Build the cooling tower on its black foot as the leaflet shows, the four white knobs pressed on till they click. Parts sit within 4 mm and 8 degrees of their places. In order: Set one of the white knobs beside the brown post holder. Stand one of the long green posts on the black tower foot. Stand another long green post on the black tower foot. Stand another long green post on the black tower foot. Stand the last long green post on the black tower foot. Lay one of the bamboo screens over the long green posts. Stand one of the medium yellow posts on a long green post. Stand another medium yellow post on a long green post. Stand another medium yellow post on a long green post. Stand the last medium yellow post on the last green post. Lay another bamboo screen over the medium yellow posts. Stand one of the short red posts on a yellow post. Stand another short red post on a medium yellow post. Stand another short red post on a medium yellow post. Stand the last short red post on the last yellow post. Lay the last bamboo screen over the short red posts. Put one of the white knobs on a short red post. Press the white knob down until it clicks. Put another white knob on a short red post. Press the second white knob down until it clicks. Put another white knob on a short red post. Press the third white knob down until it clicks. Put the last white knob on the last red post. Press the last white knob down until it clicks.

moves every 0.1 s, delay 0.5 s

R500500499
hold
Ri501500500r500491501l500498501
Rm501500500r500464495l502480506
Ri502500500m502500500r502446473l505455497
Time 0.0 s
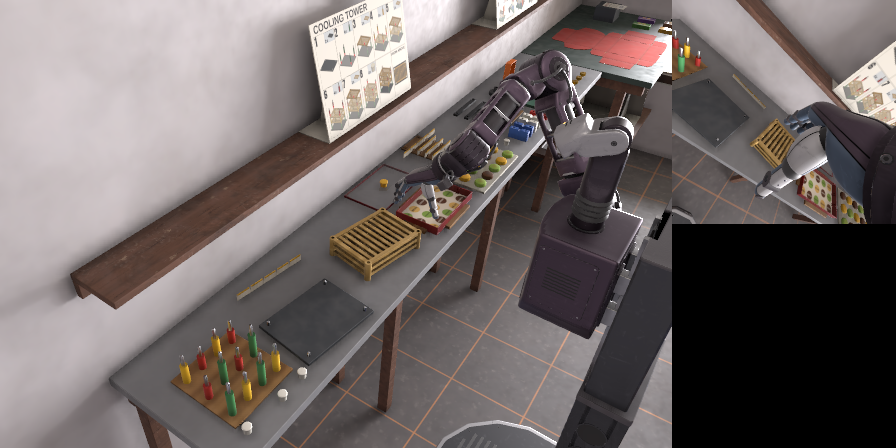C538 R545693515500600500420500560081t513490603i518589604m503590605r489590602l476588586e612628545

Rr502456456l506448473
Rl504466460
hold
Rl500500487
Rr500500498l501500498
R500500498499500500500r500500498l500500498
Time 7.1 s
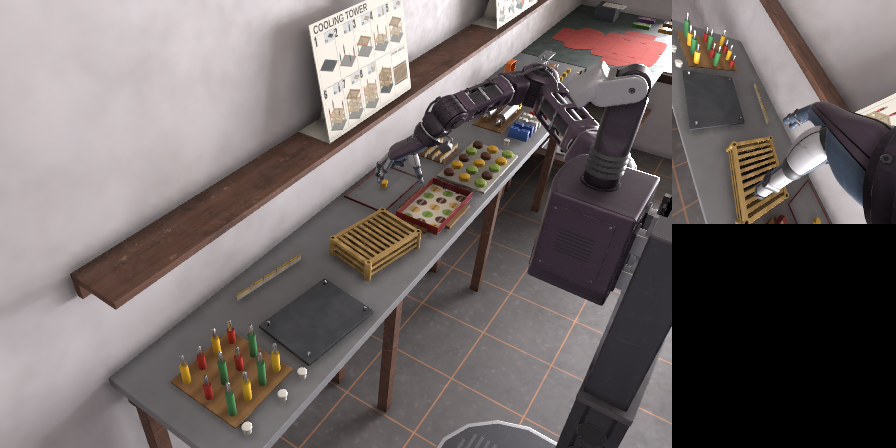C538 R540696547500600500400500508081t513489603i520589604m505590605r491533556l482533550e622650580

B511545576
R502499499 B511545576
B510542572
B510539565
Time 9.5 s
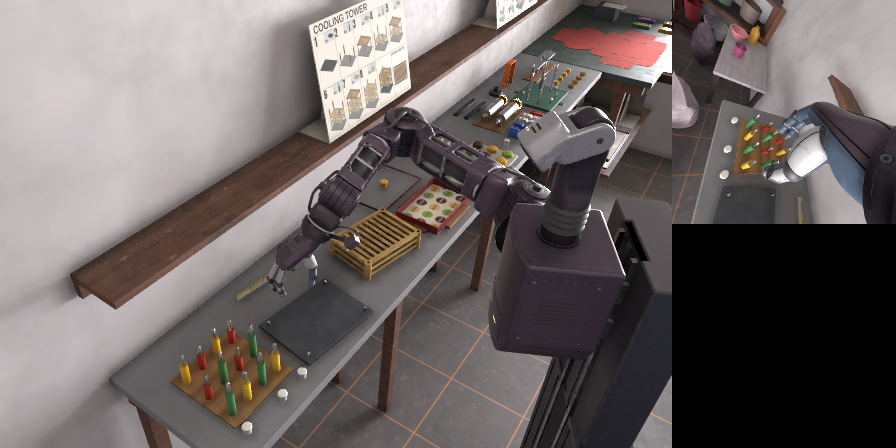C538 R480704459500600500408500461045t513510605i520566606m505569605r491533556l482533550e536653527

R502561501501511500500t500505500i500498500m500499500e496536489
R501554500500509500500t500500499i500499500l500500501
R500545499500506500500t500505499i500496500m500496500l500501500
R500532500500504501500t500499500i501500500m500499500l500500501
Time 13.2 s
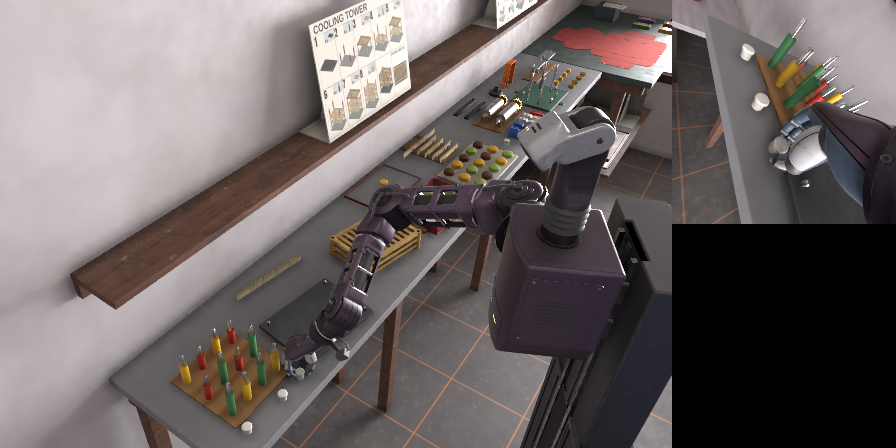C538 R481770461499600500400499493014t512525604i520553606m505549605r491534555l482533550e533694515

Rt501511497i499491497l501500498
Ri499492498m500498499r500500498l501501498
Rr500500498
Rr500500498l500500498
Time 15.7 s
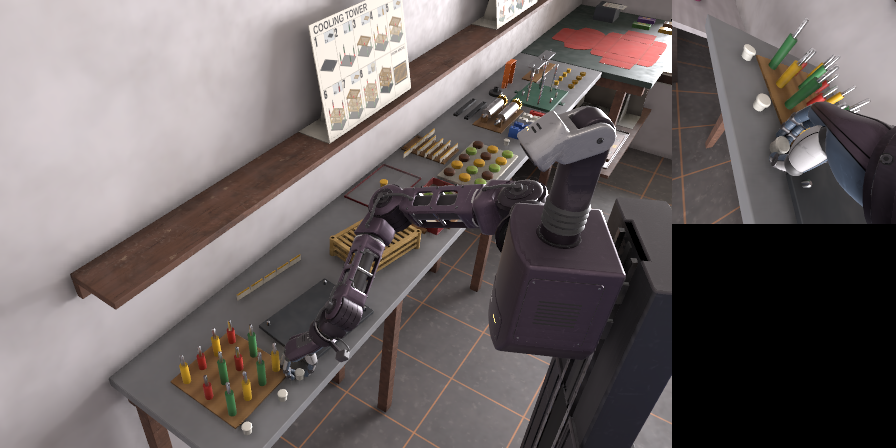C538 R481770460500600500400500493015t513527603i519557605m505553604r492534554l482533548e533695515

R471487452501509500500t500501500i500498500m500499500r500500498l500501498e473498451
R470502451500510500500r500501498e477507443
R474513457500508500500t500503499m500499500e485513445
R483518471500506500500t500504499i500498499m500498500
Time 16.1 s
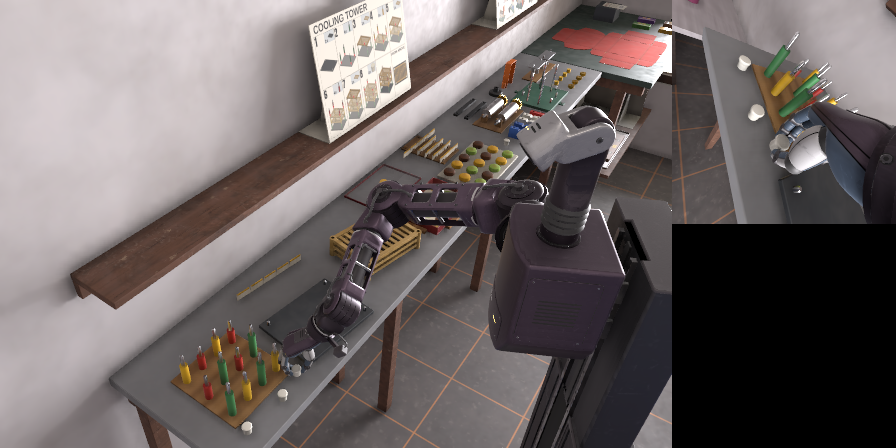C538 R479764458500600500400500495012t514529603i520555605m505552604r492534552l482533546e531692515

R492517484t500506498i499497499r499501499
R497516495t500506498i499496499m500497499l500501500
R500516499t500504499i499497499m500498499
R501514500t501504499m500497499r500501499
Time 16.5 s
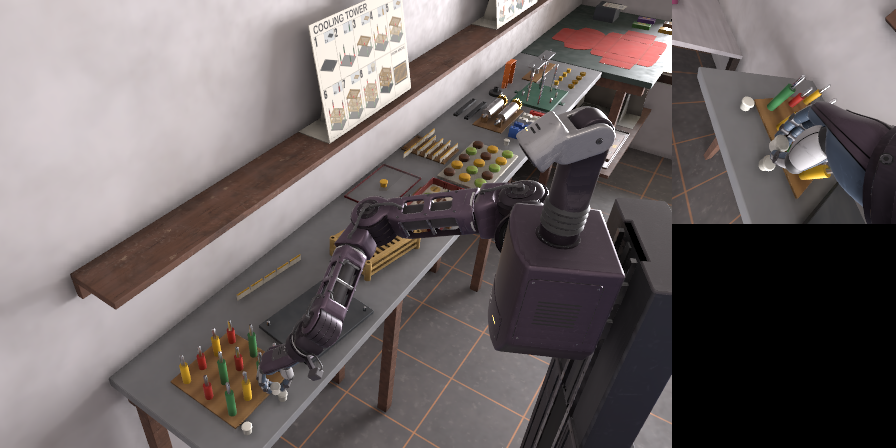C538 R468760441501600500400501507012t513528603i520554605m505551604r492534549l482534544e522691499

R501512499
R501507499
R501503499m500498499
hold
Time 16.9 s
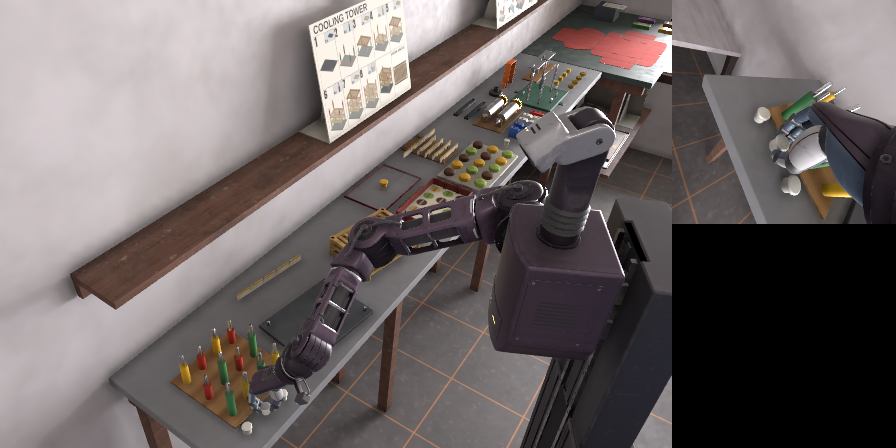C538 R465767435501600500401501510011t513529603i519554605m505551605r491535548l482535544e521696487

Rt500507498i500496500l500500499
Rt500508498m500497499
Rt500504499i500498500m500499500
Rt500499500i500500499m500499500l500500501
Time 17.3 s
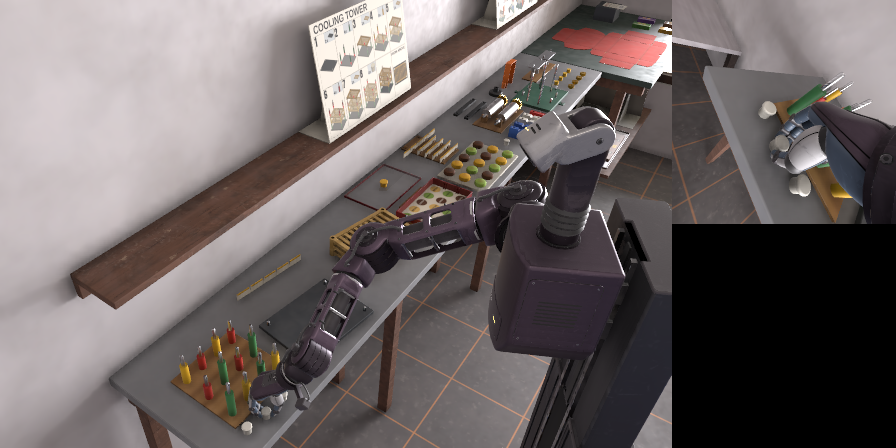C538 R465770435500600500401500510011t514529603i519554605m505550604r491536548l482535544e522699485

Rt500497500i500503499m500502500
Rt500496500i500505500m500504500
R501501499500500500500t500493500i500508500m500510500r500500501l500500501
Rt500490501i500509501m500511501r500500503l501498503
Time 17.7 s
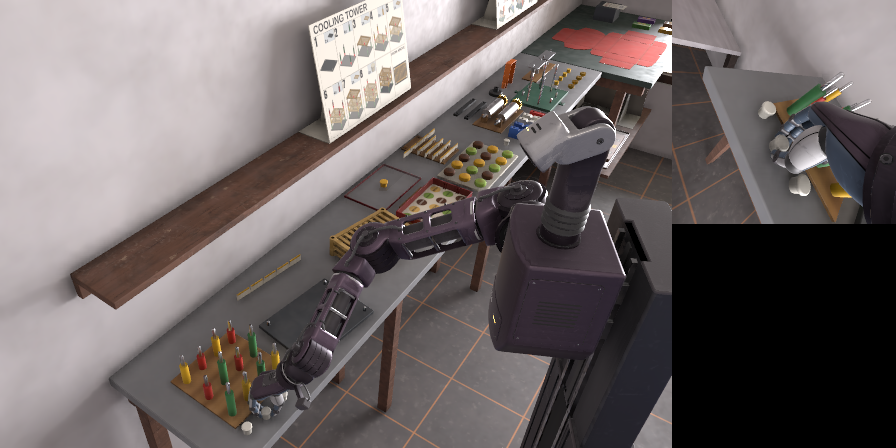C538 R465770435500600500401500510010t513529603i519554605m506550604r491536547l482535543e522699485

Rt500490501i500509501m500511501r500498505l501499503
Rt499491501i501507501m500508501r500499503l500499502
R501494500t499496501i501500501m500503501r500498505l500499504
R501481500t500505500i500499500m500498500
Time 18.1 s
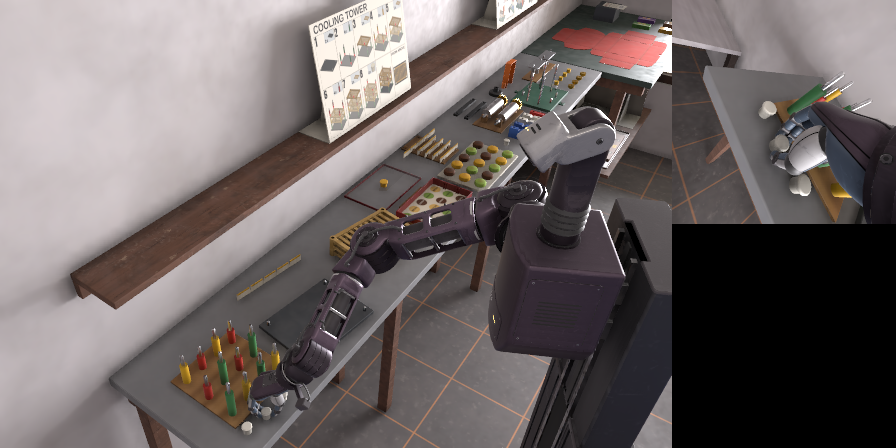C538 R465770435500600500401500510015t513527603i519556604m505552604r491536547l481535544e522699485

R499464502t501512499i500495500m500494499r500500501l501500501e493478513
R498449507t501515497i499494499m500492498r500500498l501501498e491469518
R496444516500501500500t500501500i500499500m500499500r500500501l501500501e493465524
R492446527t499494501i500499500l500500501
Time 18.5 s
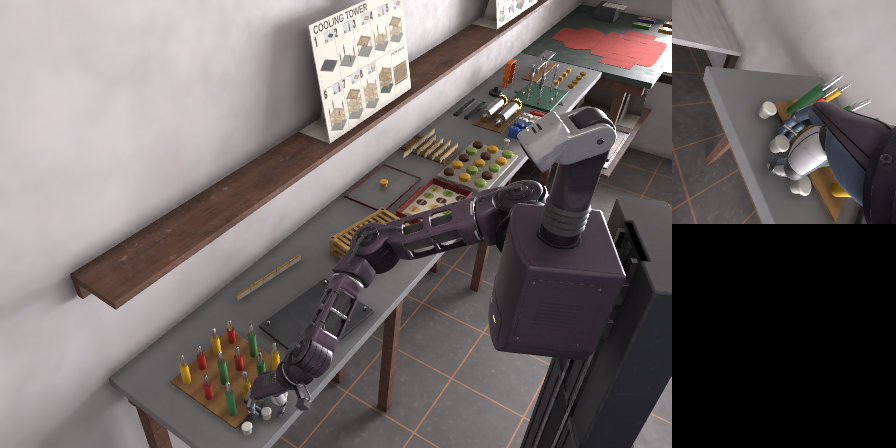C538 R465770435500600500401500510035t513516604i520564605m505563605r492535552l482534547e522699485

R488454539500503500500r500500502l500499502
R485465547500505500500
R483475553500508500500t500498500
R482485556501510499500e509487525
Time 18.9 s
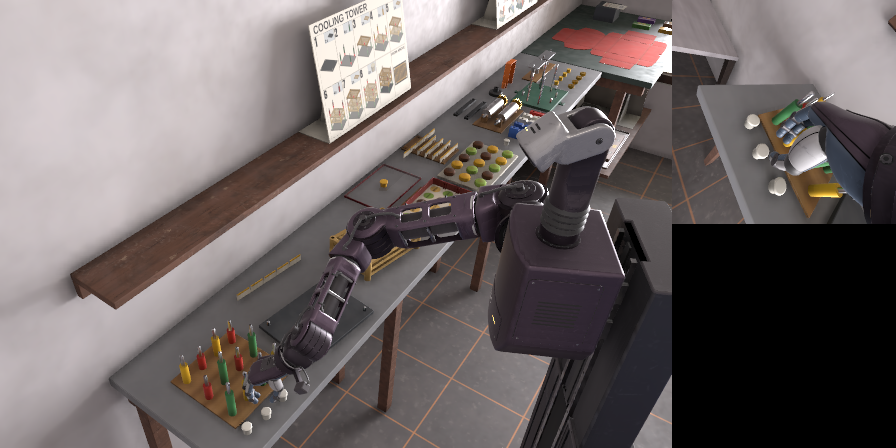C538 R464756437500600500401500510018t514527603i520559605m505557604r492534553l482534548e520692490

R483493553501509500500e509491521
R486502545500507500500e508497516
R490509532500505500500
R495513518
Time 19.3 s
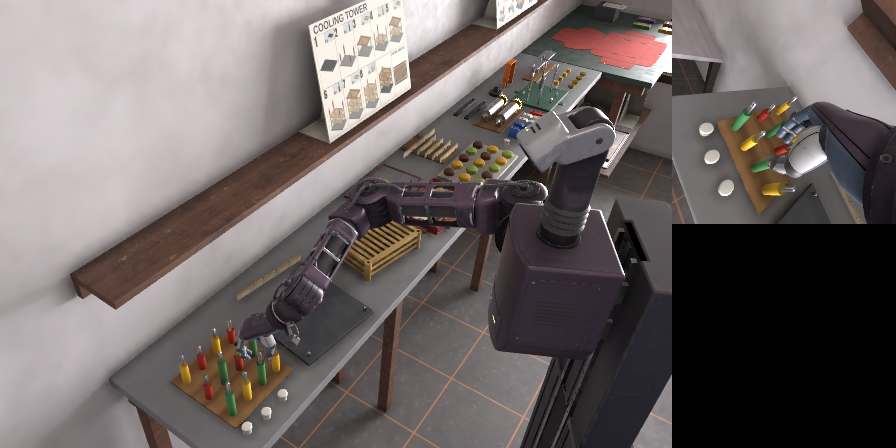C538 R460741449500600500401500514027t512520604i520559605m505560605r492534555l482533550e520681502

R498512507
R500509501
R500505499
hold
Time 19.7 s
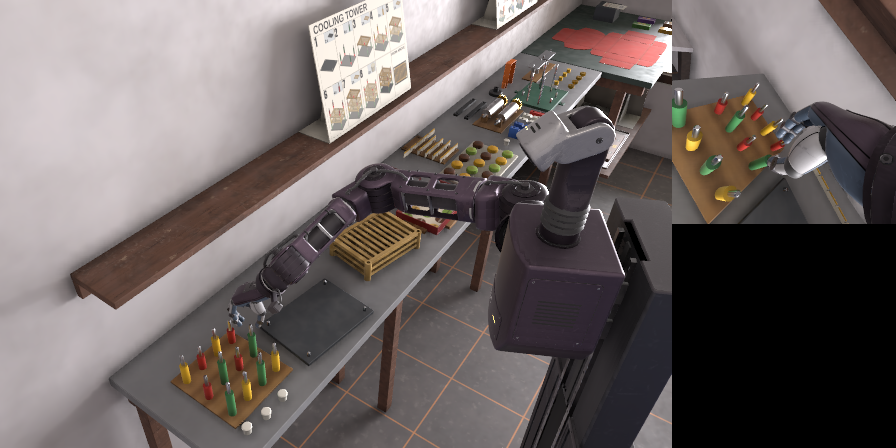C538 R453738471500600500403500526028t512519604i520559605m505560605r492534555l482533550e524678510

R501500499
hold
hold
hold
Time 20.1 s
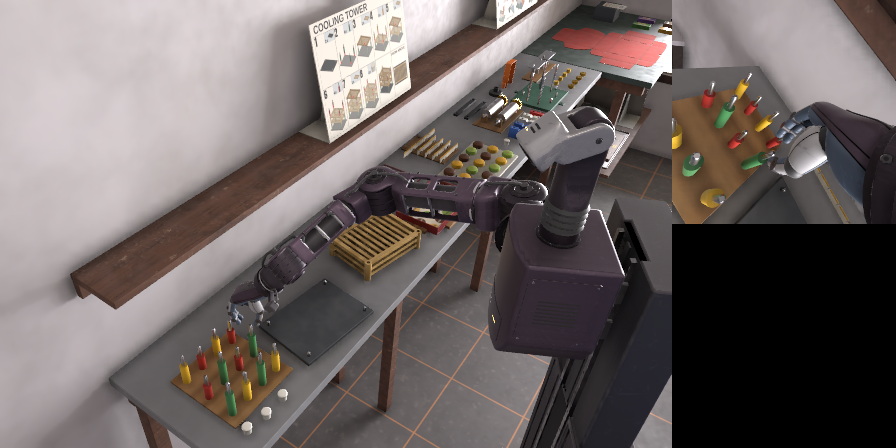C538 R452743475501600500404501527028t512519604i520559605m505560605r492534555l482533550e525680511

R502509499
R503519500
R503526500
R502525499
R501522499
R501518499
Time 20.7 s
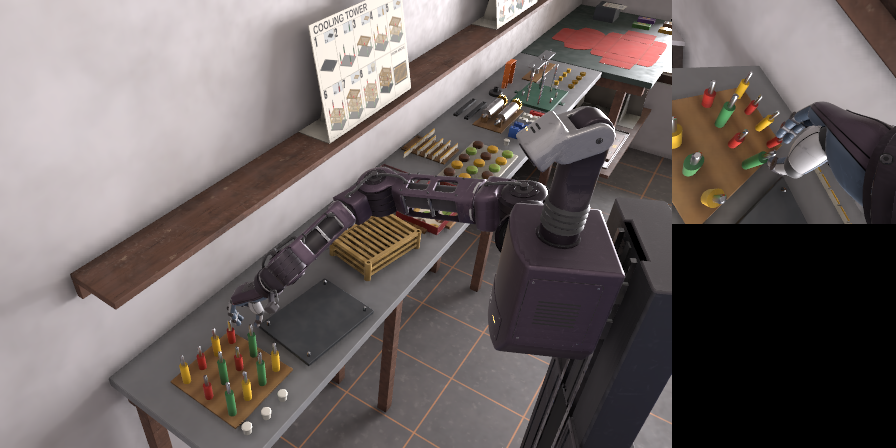C538 R452743475500600500404500527028t512519604i520559605m505560605r492534555l482533550e525681511

R501511499
hold
hold
Rt500505500i500496500m500496500
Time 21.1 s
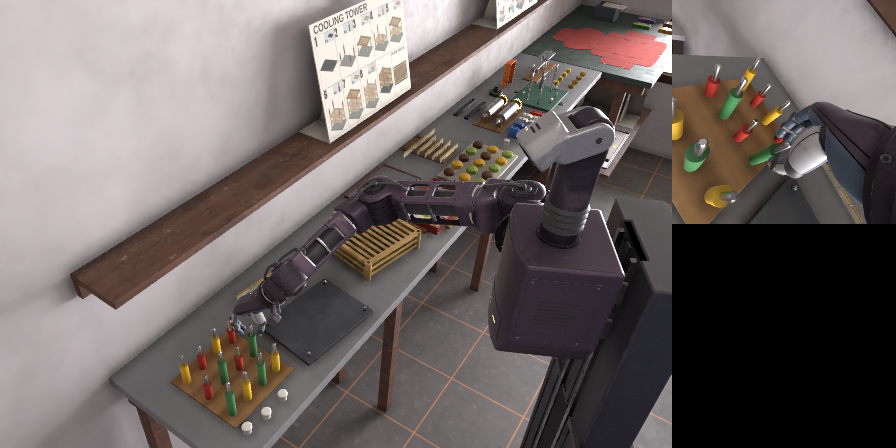C538 R452752475501600500404501527028t512519604i520559605m505560605r492534555l482533550e525685509

hold
Ri500496500m500496500
Rt500504500i500496500m500496500
Ri500496500m500496500
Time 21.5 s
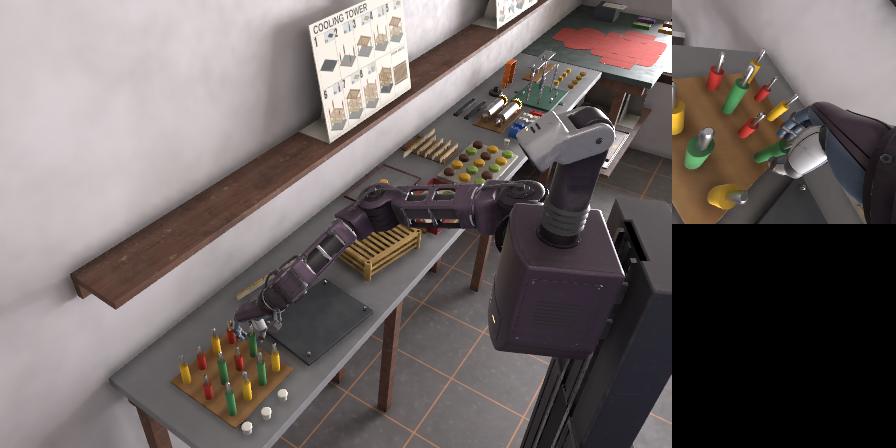C538 R452757475501600500404501527028t512519604i520559605m505560605r492534555l482533550e525688508

Rt500503500i500496500m500496500
Rt500504500i500495500m500496500
Rt500499500i501500500m500495500
Rt500501500i500499500m499500500
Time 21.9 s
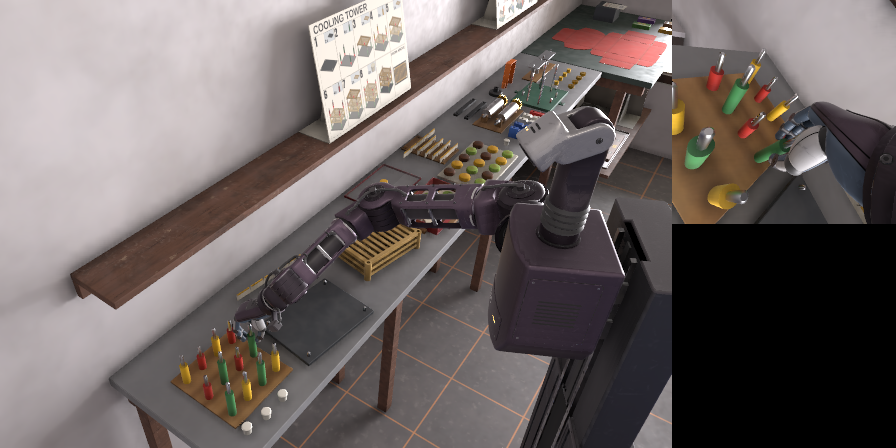C538 R453757475500600500404500527019t513524604i520555605m505556605r492534555l482533550e525688508

Rt501506498i499498499m500499499
Rt501511497i499495499m500498499r500500497l501500498
Rt501508498i499496499m500498499
Rt500508498m500497499
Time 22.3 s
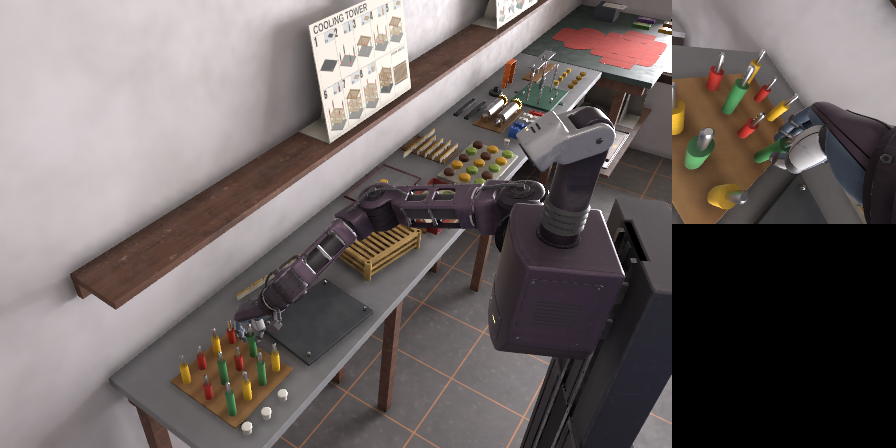C538 R452756475500600500404500527013t512526605i520552606m505552605r492534555l482533550e525688508

Ri499495498r500500498l500500498
Rr500500498
Rt501508498m500496498r500500498l500500498
Rr500500498l501501498
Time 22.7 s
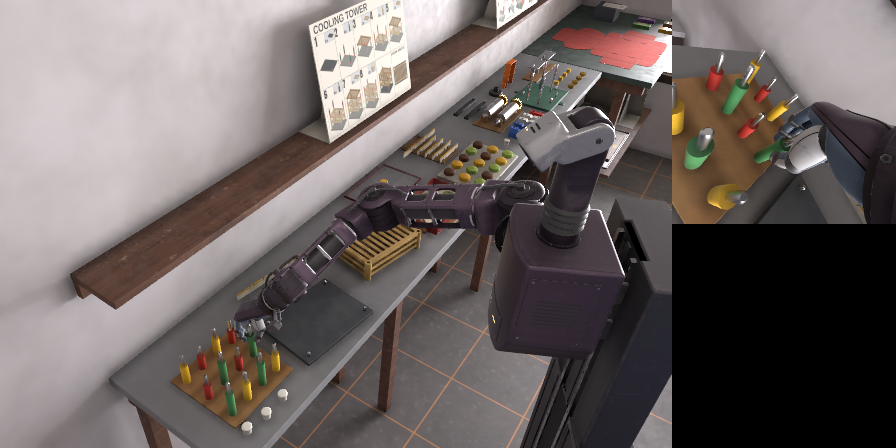C538 R452756475500600500404500527012t513526604i520552605m505551605r492534555l482533550e525688508

Rt501509497r500500498
Rr500500498l500501498
Rr500501498
R501499500
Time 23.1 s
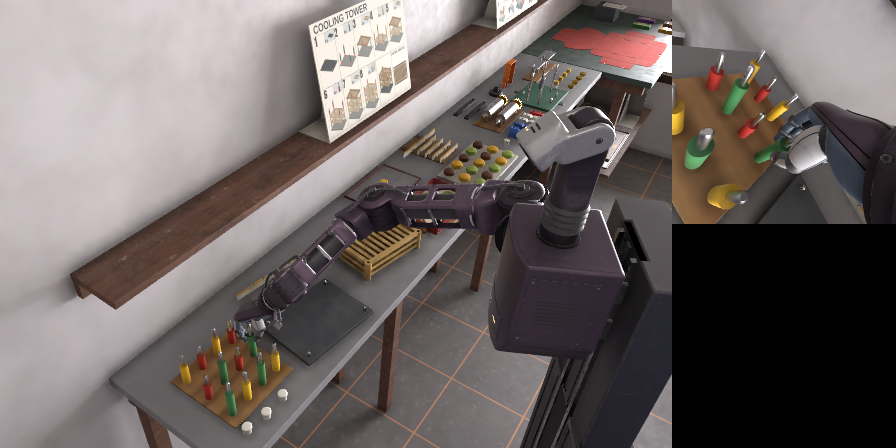C538 R452756475500600500404500527012t512527604i520551605m505551605r492534551l482533547e525688508

Rt501510497l500501499
Ri499495498r500501499
Rl500501499
hold
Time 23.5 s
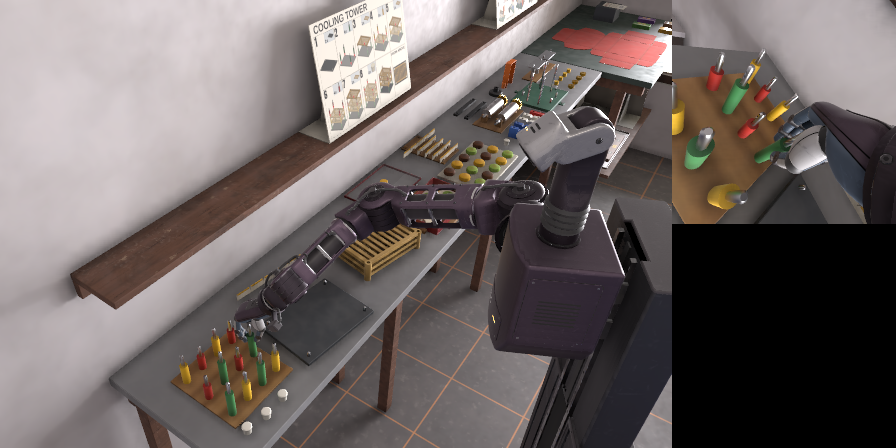C538 R453757475500600500404500527012t513527604i520551605m505551605r492534549l482534545e525688508

hold
R501492499t501511497i499494499m499495498r499501499e498493502
R501484499e499488505
R503474503e501483511
